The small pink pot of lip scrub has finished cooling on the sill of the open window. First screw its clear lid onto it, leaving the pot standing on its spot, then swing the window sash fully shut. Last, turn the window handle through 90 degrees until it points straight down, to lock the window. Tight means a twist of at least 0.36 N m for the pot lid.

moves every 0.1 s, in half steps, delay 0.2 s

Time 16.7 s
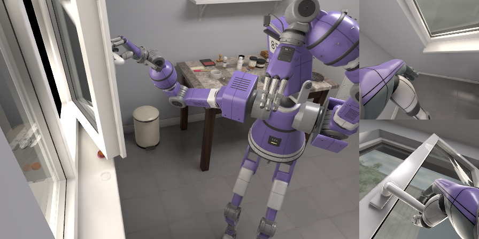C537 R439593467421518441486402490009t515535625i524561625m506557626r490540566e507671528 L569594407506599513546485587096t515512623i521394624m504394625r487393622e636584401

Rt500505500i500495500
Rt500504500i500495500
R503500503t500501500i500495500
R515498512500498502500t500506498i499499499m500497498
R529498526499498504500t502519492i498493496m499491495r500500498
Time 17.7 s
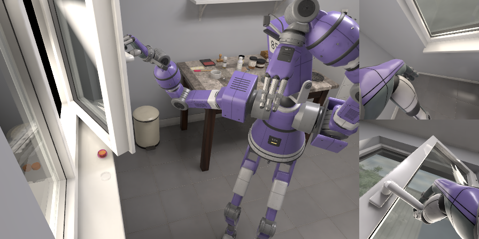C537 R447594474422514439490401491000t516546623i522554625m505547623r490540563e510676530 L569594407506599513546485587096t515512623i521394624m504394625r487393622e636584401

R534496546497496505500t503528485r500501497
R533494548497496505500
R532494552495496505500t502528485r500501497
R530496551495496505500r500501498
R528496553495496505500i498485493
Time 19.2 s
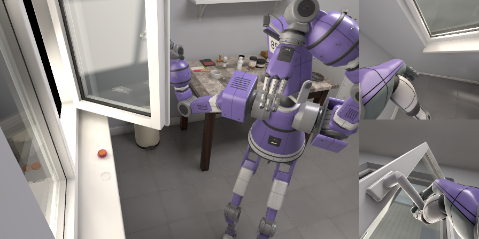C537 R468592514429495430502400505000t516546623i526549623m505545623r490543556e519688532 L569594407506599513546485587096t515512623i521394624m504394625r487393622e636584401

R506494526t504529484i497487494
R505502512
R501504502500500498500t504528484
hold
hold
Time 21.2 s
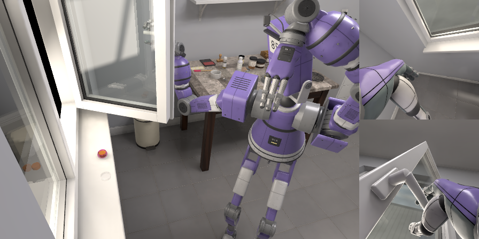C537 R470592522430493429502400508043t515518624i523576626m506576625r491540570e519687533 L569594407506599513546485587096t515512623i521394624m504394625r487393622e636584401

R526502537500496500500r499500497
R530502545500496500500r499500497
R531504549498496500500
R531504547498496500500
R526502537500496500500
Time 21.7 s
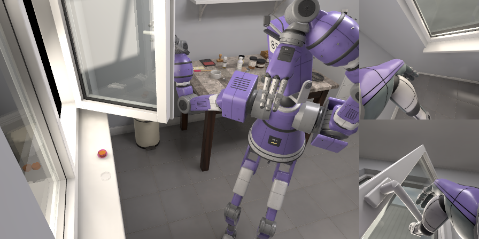C537 R476592530432493427502400508043t515518624i523576626m506576625r490540567e519686534 L569594407506599513546485587096t515512623i521394624m504394625r487393622e636584401

R515506529t500497500i500503500m500503500
R498530522500506498500t500493500i500507500m500507500
R481560518503516495500t500493500
R471592517504522493500
R467610516504526491500
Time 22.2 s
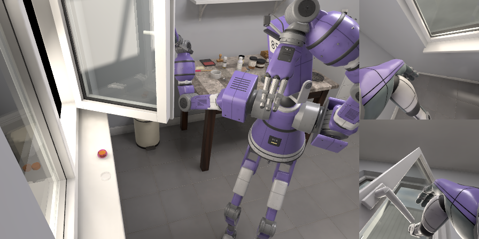C537 R479598539431494428501400508052t515514624i523581626m506581625r490540566e520685536 L569594407506599513546485587096t515512623i521394624m504394625r487393622e636584401

R466618514507526489500
R465624510507526487500
R466622506505526487500
R466622504503526486500
R466622504503526486500
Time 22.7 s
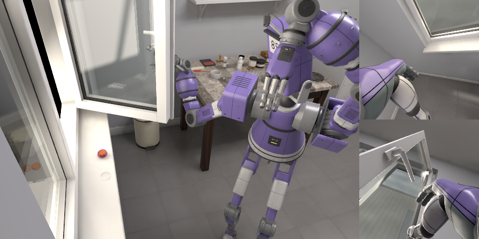C537 R469629544416504447493400504057t515511624i523583626m506583625r490540566e529703527 L569594407506599513546485587096t515512623i521394624m504394625r487393622e636584401

R464624503504528484500
R466620504502528484500
R467622502501530482500
R465620499501532480500
R464620495500532477500
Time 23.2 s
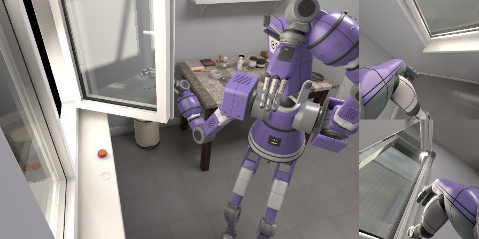C537 R460663546406517470480402505057t515511624i523583626m506583625r490540566e539717510 L569594407506599513546485587096t515512623i521394624m504394625r487393622e636584401

R463624491500534475500e518518422
R464620487500534475500e509510418
R464618480501536473500e505502415
R464622472502540469500e501496407
R467618467503542466500e490486401
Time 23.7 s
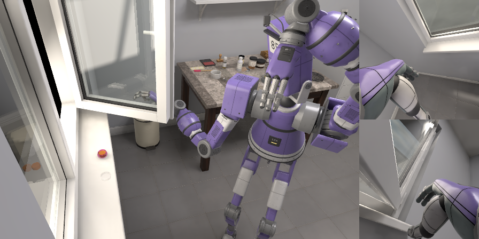C537 R450697544407538500462408514057t515511624i523583626m506583625r490540566e545722490 L569594407506599513546485587096t515512623i521394624m504394625r487393622e636584401

R467614459502542461500e475470395
R472600449503538457500e460450389
R480586441506534454500e449430386
R489570431508528452500e440410386
R499550423509522449500e439392392
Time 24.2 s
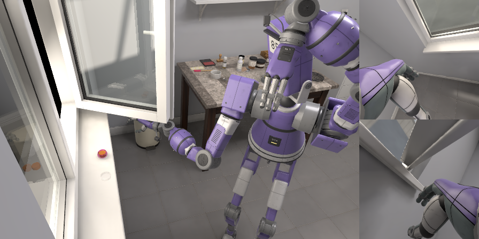C537 R442729534432566532441425530057t515511624i523583626m506583625r490540566e540716462 L569594407506599513546485587096t515512623i521394624m504394625r487393622e636584401

R509526416512512443500e445374399
R519504408513500441500e451354409
R527476404508488442500e458336423
R530450398503476441500
R535428404495466447500
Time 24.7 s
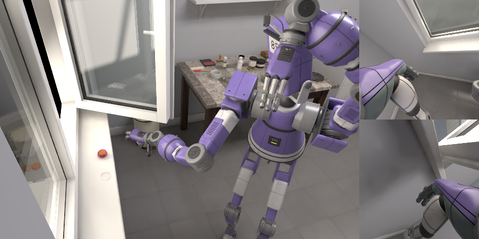C537 R446738512475585547415457531057t515511624i523583626m506583625r490540566e527687434 L569594407506599513546485587096t515512623i521394624m504394625r487393622e636584401

R539416413487460455500
R542414418476458463500
R542412416469456469500e504318532 Le500498500
R532416415467456477500e511344546
R517416409465454483500e515368555
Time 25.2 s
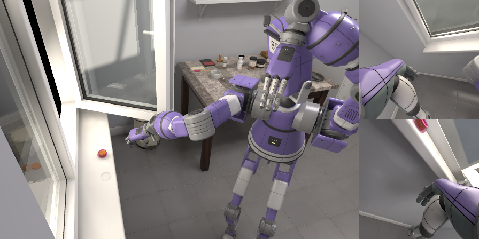C537 R457717487498594533400498499057t515511624i523583626m506583625r490540566e522637426 L569594407506599513546485587096t515512623i521394624m504394625r487393622e636584401

R494420410468452490500e510398558
R469424410470452495500e502426556
R448430406476452498500e490456549
R434442409482452499500e477486535
R427456407487452501500e465512524
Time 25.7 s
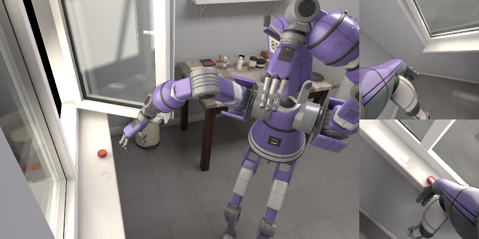C537 R455696461500600505411502455057t515511624i523583626m506583625r490540566e526605439 L569594407506599513546485587096t515512623i521394624m504394625r487393622e636584401

R423466404491452502500e460542504
R429476406496454501500e455558499
R439484408502456500500
R458492429504464499500
R477496453502474499500
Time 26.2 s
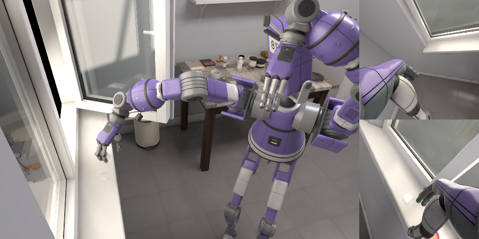C537 R436685434500600498440498420057t515511624i523583626m506583625r490540566e517610444 L569594407506599513546485587096t515512623i521394624m504394625r487393622e636584401

R489500477500488500500
hold
hold
hold
R501508494
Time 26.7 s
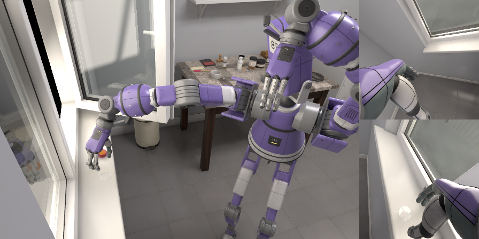C537 R432684426500600500453500412057t515511624i523583626m506583625r490540566e510618445 L569594407506599513546485587096t515512623i521394624m504394625r487393622e636584401

R505516489
R508524485
R509530482
R506532483
R505532487e500510494
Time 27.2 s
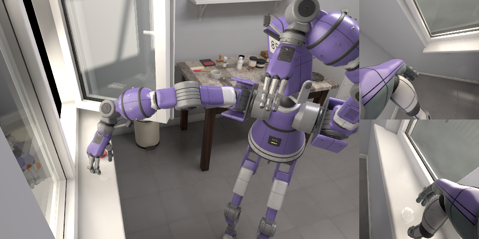C537 R433688423500600500453500412057t515511624i523583626m506583625r490540566e511620443 L569594407506599513546485587096t515512623i521394624m504394625r487393622e636584401

R504530493e498506500
R501522496e500506500
R502520499
R500518500t500502500i500498500m500498500
R500518500t500505500
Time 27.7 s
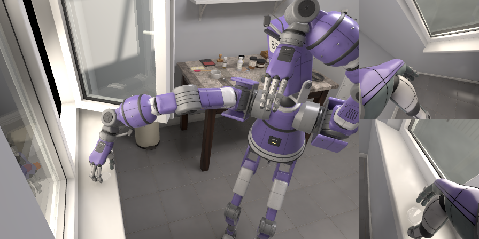C537 R434696421500600500453500412057t515511624i523583626m506583625r490540566e511623442 L569594407506599513546485587096t515512623i521394624m504394625r487393622e636584401

R500518500t500502500
R500512502
hold
R500512502
hold
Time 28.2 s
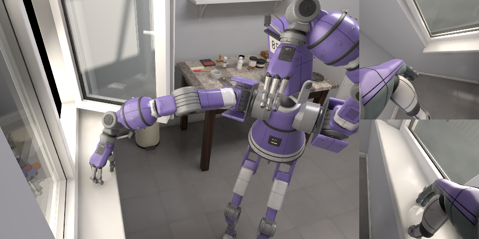C537 R434698421500600500453500412054t515513624i523581625m506581625r490540566e510624442 L569594407506599513546485587096t515512623i521394624m504394625r487393622e636584401

Rt500503501i500497500m500497501
R500506502t500508500i500492500m500492500
R500502502t500504500i500495500m500495500
R500502502t500508499m500497499r500501499
Rt501514498i500494499m500495499r501500497
Rt501518497i499492499m500492498
Ri499492498r500500497
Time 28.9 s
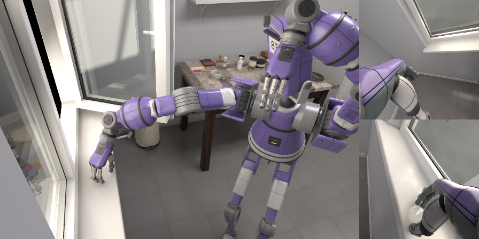C537 R434698421500600500453500412043t515518624i524576626m506575625r490540566e510624442 L569594407506599513546485587096t515512623i521394624m504394625r487393622e636584401

R500500500t500514497i499492499m500490498r500500497
R500496502r500500497
R497478514t500515497r500500497
R491460529r500500497
R483458558
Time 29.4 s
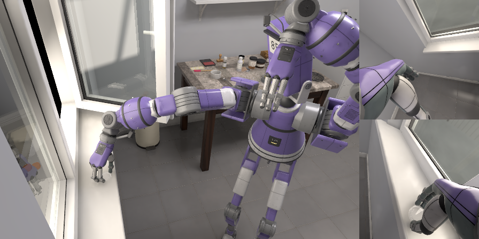C537 R434698421500600500453500412035t515523624i523572625m506574625r490540561e511624442 L569594407506599513546485587096t515512623i521394624m504394625r487393622e636584401

R474466584r500501498
R469482597e468490560
R469492599
R470496600r500501499
R471496596
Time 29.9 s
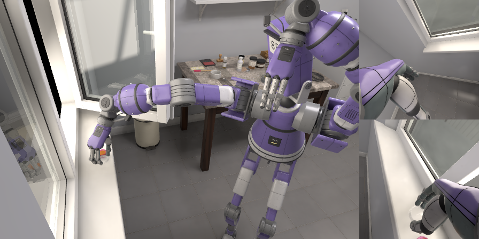C537 R428689438500600500453500412035t515523624i523572625m506574625r490541557e506620451 L569594407506599513546485587096t515512623i521394624m504394625r487393622e636584401

R476496578
R481496557t501516496r500501499
R491496529
hold
hold
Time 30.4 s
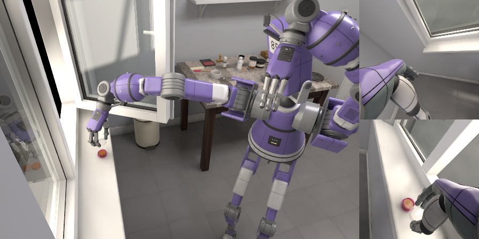C537 R422688461500600500453500412035t515523624i523572625m506574625r490542556e498623466 L569594407506599513546485587096t515512623i521394624m504394625r487393622e636584401

hold
hold
hold
R502508484488500499500
R506516468476500496500
R505520470471500493500
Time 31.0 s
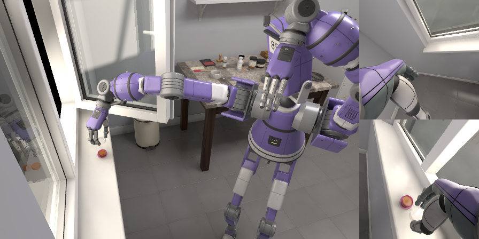C537 R421687462500600500453500412035t515523624i523572625m506574625r490543556e498623467 L569594407506599513546485587096t515512623i521394624m504394625r487393622e636584401

R505520479471500493500e488514532
R504516484479500495500
R503510488486500498500
R503506488
R502502490
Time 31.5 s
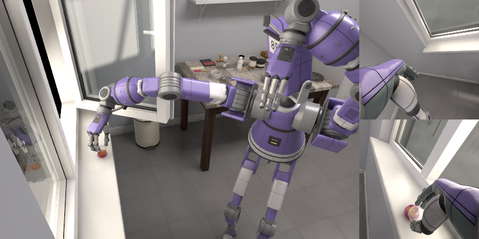C537 R423692455505597477453483414035t515523624i523572625m506574625r490543556e496626472 L569594407506599513546485587096t515512623i521394624m504394625r487393622e636584401

R502500490
R502500492
R502500492502500499500
R502500490504500499500
R501500490510500502500
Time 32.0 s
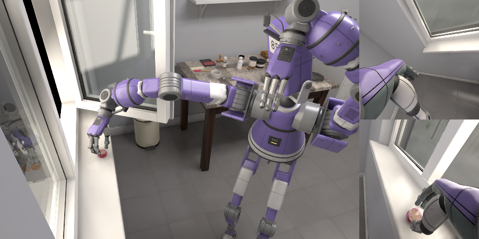C537 R423692452505597475453480414035t515523624i523572625m506574625r490543556e496626472 L569594407506599513546485587096t515512623i521394624m504394625r487393622e636584401

R502500492516500504500
R502500492519500505500
R502502492519500505500
R502502492517500504500
R501502494517500504500
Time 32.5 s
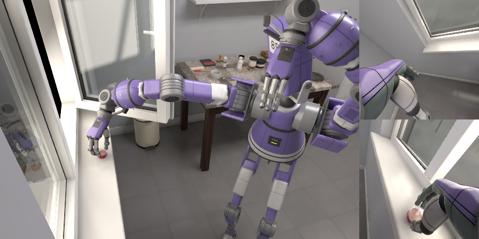C537 R424693450503599486453489413035t515523624i523572625m506574625r490543556e498625465 L569594407506599513546485587096t515512623i521394624m504394625r487393622e636584401

R501502496514500503500
R500502498510500502500
R500504502
R499504506
R498502508
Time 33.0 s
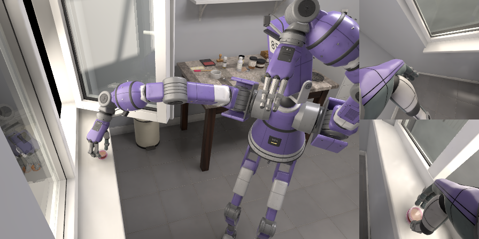C537 R424693449500600499453499412035t515523624i523572625m506574625r490543556e501624459 L569594407506599513546485587096t515512623i521394624m504394625r487393622e636584401

R499500506
hold
hold
hold
R500506500t502524493i499490498m499486495
R500512500500504500500t503530490i499486497m499483494
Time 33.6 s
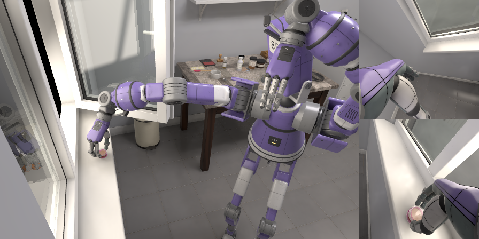C537 R424694451499600500453500412035t515523624i523572625m506574625r490543556e500624459 L569594407506599513546485587096t515512623i521394624m504394625r487393622e636584401

R500514500500522500500t503532489i499485496m499482494e508492485
R500518500500544498500e520482470
R500516500500562498500
R502516500500572498500t504530490i498487497
R502516500502578499500
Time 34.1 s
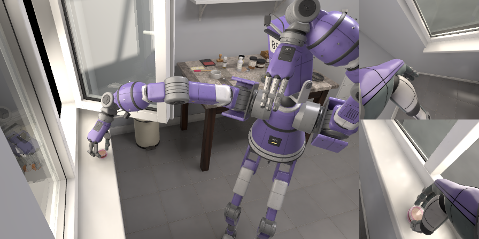C537 R424695451499600499439499421033t515524624i524571625m505573624r490543556e502622456 L569594407506599513546485587096t515512623i521394624m504394625r487393622e636584401

R502516500502580499500t504529491m501484495e542508434
R501516502500578498500
R501516502500578498500t504527491i498488497
R502516500500578498500
R502516499500580498500t503526492m499485496
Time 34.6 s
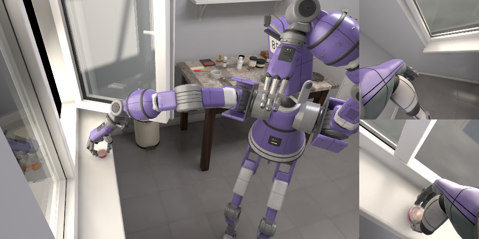C537 R424695450499600499402499478034t515524624i524571625m506573625r490543556e513621440 L569594407506599513546485587096t515512623i521394624m504394625r487393622e636584401

R502516499500578498500
R502516499500576498500m500484495
R502516499500578498500
R500516498500576498500t503527491e477554517
R500516498500568498500e468534529
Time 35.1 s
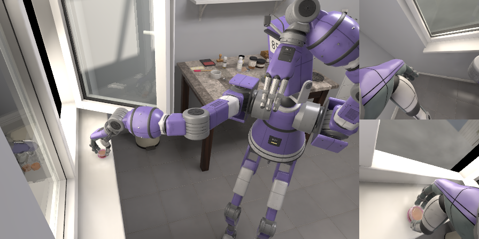C537 R424695450499600499412500548034t515524624i524572625m506573625r490543556e519640428 L569594407506599513546485587096t515512623i521394624m504394625r487393622e636584401

R500516498500558500500e469524531
R500516498500532498500
R502514499499512498500
hold
hold
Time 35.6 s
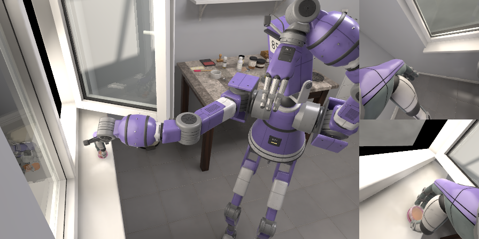C537 R424695450499600501450499587034t515524624i524572625m506573625r490543556e512648434 L569594407506599513546485587096t515512623i521394624m504394625r487393622e636584401

hold
Lr500502500
R500516498 Li501500500m501500500r500520501
Li502500500r501551487
Li502500500m502500500r502561457
Rt503528491i498486497m499483495 Lr502540448
Lr502513464
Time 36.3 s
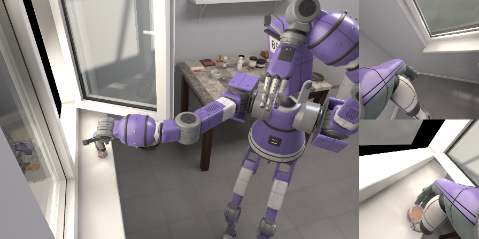C537 R424695450499600500451499587034t516524624i524572625m506573625r490543556e512648434 L569594407506599513546485587096t515512623i522395624m505394625r488420621e636584401

hold
Lr500500494
R500514500t502521494i498490498m500487496
R500510500t501507499i499496500m500496499
R500504498t500499500i500501500m500501500
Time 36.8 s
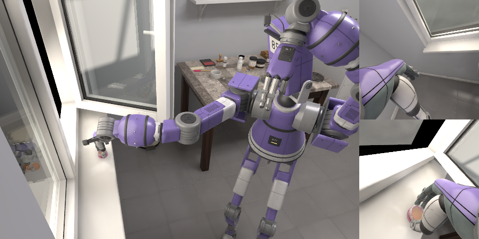C537 R424695450499600500451499587034t516524624i524572625m505573625r490543556e512648434 L569594407506599513546485587096t515512623i523394624m506394625r490460568e636584401

R500502498t500499500i500501500m500501500
R502500499t500499500i500502500m500501500
R502498500t500498500i500502500m500502500
R500500500500494500500t500493500i500506500m500505500r500499502
R498504500500468500500t500492500m501506500r500499505
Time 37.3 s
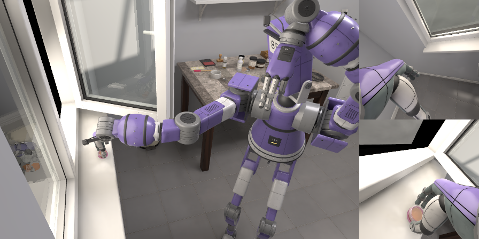C537 R424694450500600500451500587038t516522624i524574625m505575625r490543556e512648434 L569594407506599513546485587096t515512623i523394624m506394625r490460566e636584401

R500506500500442500500t500494500i500503500m501503500r500499505
R501502502500426500500r500499506e537456470
R501500502502420500500r500499505e524426487
R501500502502418500500r500499504
R501500502502420500500
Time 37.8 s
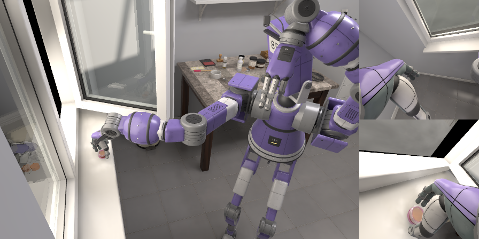C537 R424695450500600499422501563052t515514624i524580625m506581625r490541562e518643428 L569594407506599513546485587096t515512623i523394624m506394625r490460566e636584401

R499500504502422500500r500500501e476410556
R500500502502420500500
R500500502500418500500
R500500502500410500500e452460591
R498500501500402500500
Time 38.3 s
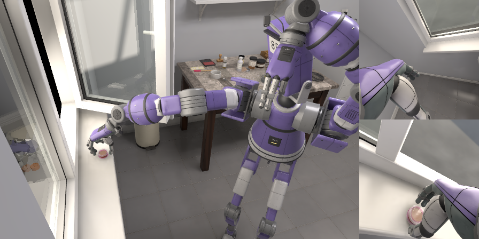C537 R424695450500600500400500493052t516513624i524580625m506580625r490540566e515620439 L569594407506599513546485587096t515512623i523394624m506394625r490460566e636584401

R498500501500400500500t499505500i499495500m500496500e447512588
R499502504500410500500t499510500i499490500m500491500
R499500504502432500500t500511500i500489500m500489500
R499502504502466500500t501506500i500498500m500498500
R501502502500490500500t502517496i499493498m500495498r500500498
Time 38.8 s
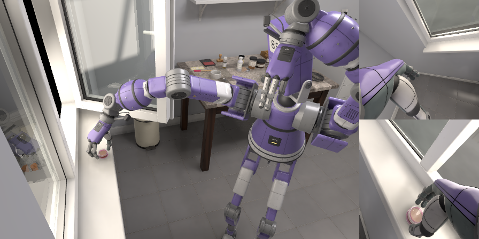C537 R424695450500600499440499420043t515518624i523575625m506576625r490540566e502618461 L569594407506599513546485587096t515512623i523394624m506394625r490460566e637584401

Rt503530491i498487496m500490496r500500497
R500504500t503532489i498483495m499486495r500500497
R498508500t503532489i498479495m499484495r500500497
R500512500500508500500r500500497
R500516500500530498500i498481495r500500497e512486485
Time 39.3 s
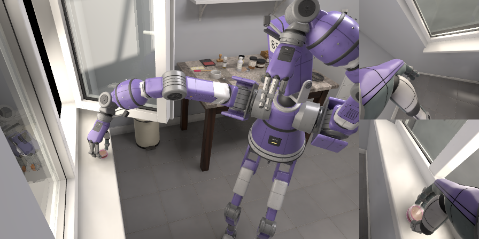C537 R424695451499600500453499412034t515524624i524573625m506572624r490540563e500621464 L569594407506599513546485587096t515512623i523394624m506394625r490460566e636584401

R500518500500550498500t504531490i498483496m500487496r500500497
R501516502500566498500t505529491i498484496m500488497r500501497
R501516502500574498500t506527492i498486497m500489497
R502518500502578499500t506526493m500490497r500501498e538496433
R502516500502578499500t506525493i498487497r500501499e539510429
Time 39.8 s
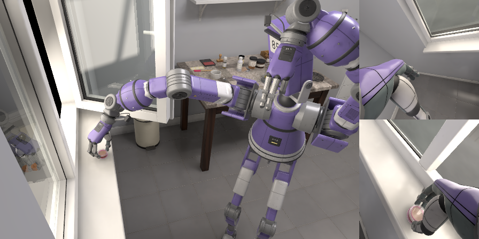C537 R424695450499600499427499432034t512523624i524571625m506571624r490541558e504616457 L569594407506599513546485587096t515512623i523394624m506394625r490460566e636584401

R502516500500576498500t506522494i498488497m500491497e538530425
R502516500500578498500i498487497r499501499e537556419
R500516500500578498500t506524493i498486496m500490497e536576423
R500516498500578498500t505527492i498484496m500489497
R500516498500576498500t505529491i498483496m499488497
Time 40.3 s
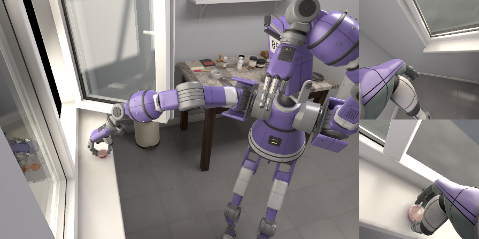C537 R424696451499600499400499497034t514523624i524572625m506571624r490542556e515620439 L569594407506599513546485587096t515512623i523394624m506394625r490460566e636584401

R501516496500578498500t505530491
R501516496500580498500
R499516496500576498500t506529491e475558518
R499516498500566498500e467538531
R500514498500550500500t503517496i499490498m500493498e472524528
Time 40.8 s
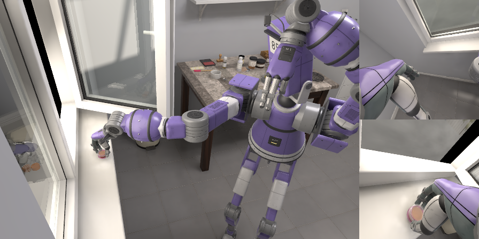C537 R424696450500600499423500564034t514523624i524572625m505571624r489543556e518643428 L569594407506599513546485587096t515512623i523394624m506394625r490460566e636584401

R500508498500528500500t500503500i500498500m500499500e483512516
R499504498t499499500i500501500m500501500e492502508
R500500498t500499500i500502500m500501500
R500498498t500499500i500502500m500502500
Rt500498500i500502500m500502500
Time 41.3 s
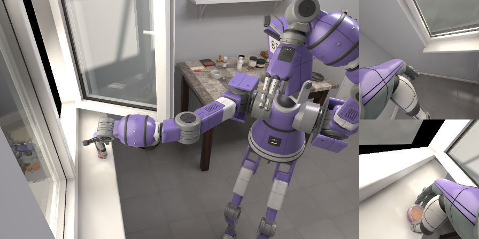C537 R424696450499600500451500587037t514521624i524573625m505572624r489543556e512647434 L569594407506599513546485587096t515512623i523394624m506394625r490460566e636584401

R500500500500488500500t501492500i500506500m500507500r500499503
R500500500500460500500t501493500r500499505
R500498500500434500500t501496500i500503500m501504501r501499505e537468466
R501498502502422500500r501499506e528438478
R501500502502414500500r500499505
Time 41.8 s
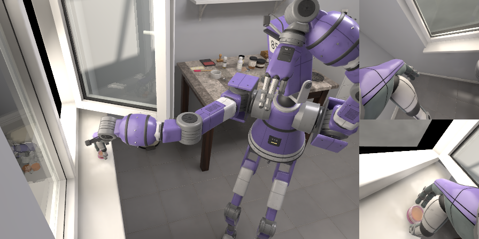C537 R424695450500600499439501580050t514515624i524579625m506579625r489542558e515646431 L569594407506599513546485587096t515512623i523394624m506394625r490460566e636584401

R501500502502418500500r500499504e497402526 Le500500500
R499500504502422500500
R500500502502420500500
R500500502500420500500
R500500502500418500500
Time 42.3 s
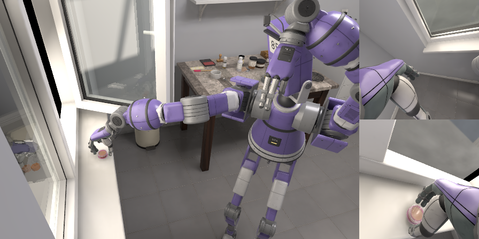C537 R424695450500600500401500516051t515514624i524580625m506580625r490540565e517623435 L569594407506599513546485587096t515512623i523394624m506394625r490460566e636584401

R499500504500410500500e458494570
R498500501500402500500t500501500m500499500e456528553 Li500502501
R498500501501404502500t500506500i499494500m500494500 L490518498510502502500t500494501i500509501m500506500
R497500503500416500500t500512500i499488500m500488500 L475546500521504507500t500489501i500514501m500512500
R499502504500440500500t500506500i499497500m500497500 L464576505536504513500t500488501i501512500m500512500
